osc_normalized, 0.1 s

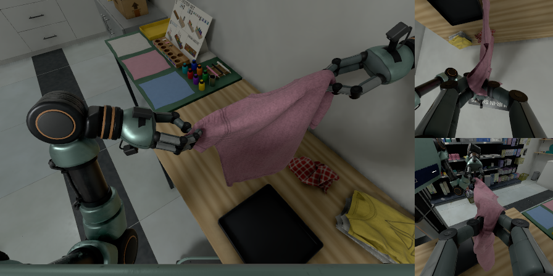R 469 -262 1304, -13 90 -42, 99 16 4, 0, tips 0 -3 141, 12 7 145, -12 6 145. L 385 29 1247, 21 -86 -47, 97 25 -1, 0, tips 0 1 141, 12 -6 145, -12 -6 146. Base. Head 0 54. Camera 127 -2 1590, 58 0 -81, 0 -100 0

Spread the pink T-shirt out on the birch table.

[-0.001, 0.002, -0.060, 0.000, 0.000, 0.000, 1.00, 0.000, 0.000, 0.000, 0.000, 0.000, 0.000, 0.000, 0.000, 0.000, 0.005, -0.002, -0.065, 0.000, 0.000, 0.000, 1.00, 0.000, 0.000, 0.000, 0.000, 0.000, 0.000, 0.000, 0.000, 0.000, 0.000, 0.000, 0.000, 0.000, 0.000]
